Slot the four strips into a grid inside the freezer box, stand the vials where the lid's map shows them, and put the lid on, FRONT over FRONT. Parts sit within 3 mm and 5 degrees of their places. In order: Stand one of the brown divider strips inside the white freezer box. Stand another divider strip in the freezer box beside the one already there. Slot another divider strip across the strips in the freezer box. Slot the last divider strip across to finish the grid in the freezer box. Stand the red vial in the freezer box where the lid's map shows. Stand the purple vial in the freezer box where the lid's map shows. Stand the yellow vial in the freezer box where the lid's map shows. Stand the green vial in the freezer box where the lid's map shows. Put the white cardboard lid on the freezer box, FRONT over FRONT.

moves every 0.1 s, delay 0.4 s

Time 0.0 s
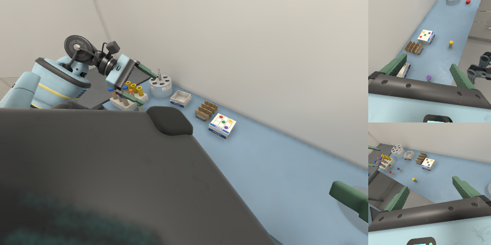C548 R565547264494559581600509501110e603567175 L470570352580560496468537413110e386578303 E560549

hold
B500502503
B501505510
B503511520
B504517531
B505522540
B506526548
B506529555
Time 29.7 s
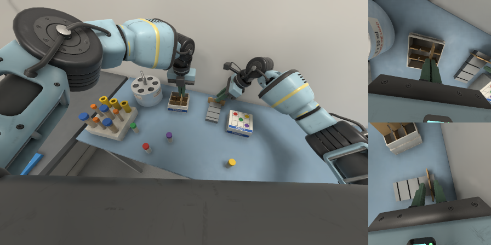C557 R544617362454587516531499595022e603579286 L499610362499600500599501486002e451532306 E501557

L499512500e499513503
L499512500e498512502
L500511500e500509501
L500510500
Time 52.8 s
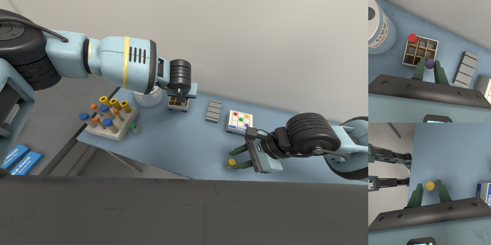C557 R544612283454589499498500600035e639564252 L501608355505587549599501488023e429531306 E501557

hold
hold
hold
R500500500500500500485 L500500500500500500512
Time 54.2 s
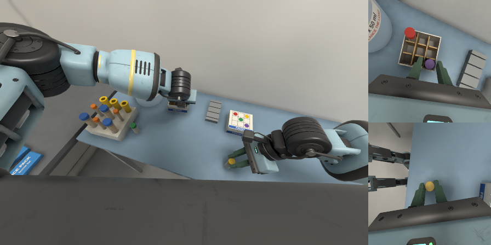C557 R544614283454589499498500600023e639565252 L501614354505587549599501488035e430536307 E501557

R476489550500515500500 L455494474500470500500
R474491554501517500500 L451497471500466500500e481492495
R474491554501517500500 L450498469499465500500e480491494
R475491555501517501500 L450498468499465500500
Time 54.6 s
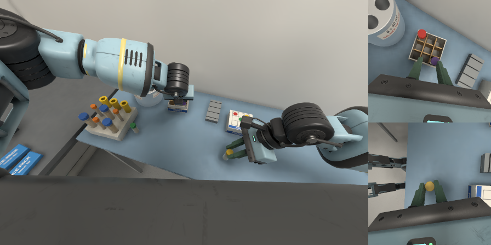C557 R540607292454589503507500600023e637564258 L495606351498587549600501503035e428530306 E501557

R475492555500517501500 L450498468499465500500
R475491554501517500500 L451498468500466500500
R475491554501517500500 L452498469500467501500e474499491
R476491554501517500500 L459502473499471501500e477499491
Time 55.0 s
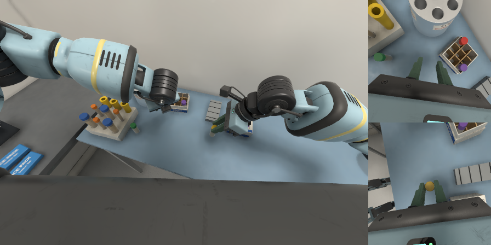C557 R529603315456589515531500595023e624568274 L473605338475587542586500551035e419527304 E501557

R476491554501517500500 L469506479499477500500
R476491555501517500500 L483509488499487500500
R477492553501517500500 L494509495
R480496546501515500500 L499505499500499501500
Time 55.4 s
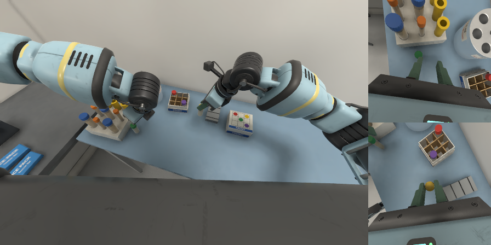C557 R518599339460588525554500584023e608568288 L453604324458587526552499586035e407527300 E502557

R484501537501512500500
R491505523501507500500 L500500500500500500500
R497507509 L500500500
R501505503
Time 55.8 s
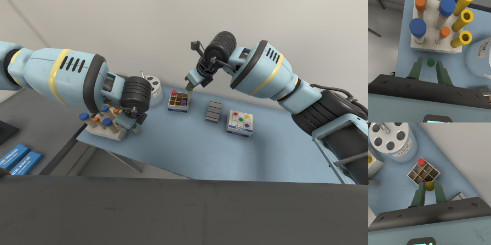C557 R508596362468588535573500568023e589564298 L446608320455587518537500593035e402528298 E501557

R501502501501500500500
hold
hold
R500510499 L499503504
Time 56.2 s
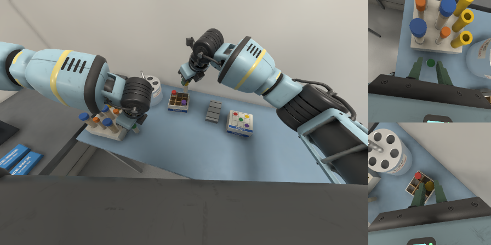C557 R504598370471588538579499562023e578562301 L446608320454587518537500593035e402529298 E502557

R500519498 L499505507
R500520499 L499506505
R500514501 L499506501
R500515500 L500509499
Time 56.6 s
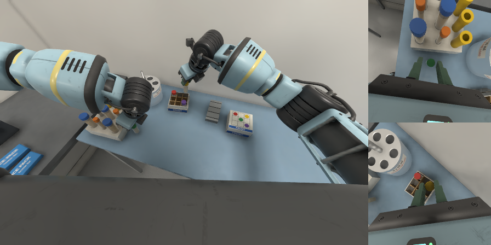C557 R504599370471588538579499562023e578564301 L446608320454587518537500593035e402529298 E501557

R500518500 L500512500
R500518500 L500512501
R500516500 L500509500
R500511500 L500505500
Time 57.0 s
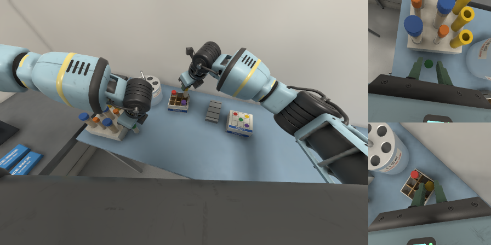C557 R504607370471588538579499562023e578567300 L446611321454587518537500593035e403531298 E501557

R500507500
R500504500
hold
hold
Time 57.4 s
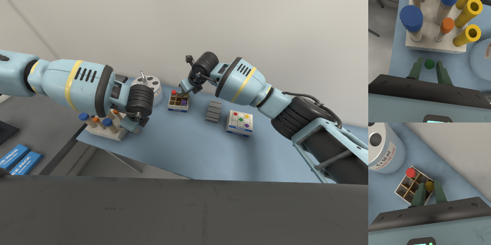C557 R504613370471588538579499562023e578570299 L446615321454587518537500593035e403533299 E501557

R500504500499500500512 L500500500500500500485
hold
hold
hold
hold
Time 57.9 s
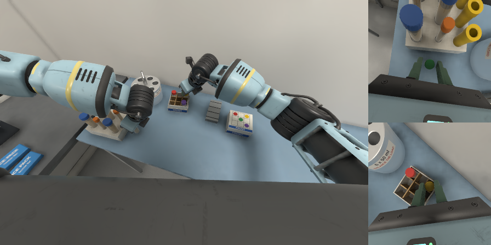C557 R504614370471588539579499562023e578571299 L446615322454587518537500593035e403534299 E501557

hold
R500495500
R500486500
R500485500
hold
